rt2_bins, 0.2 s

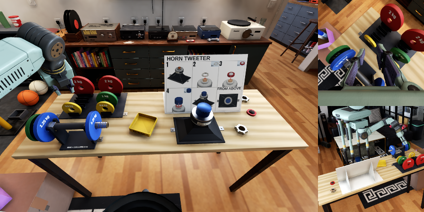R 768 212 1020, 45 26 -85, 49 -87 -1, 32. Base. Camera 234 -25 1351, 69 -21 -70, -30 -96 0

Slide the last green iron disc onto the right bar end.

0 145 95 127 127 128 178 186 128 128 128
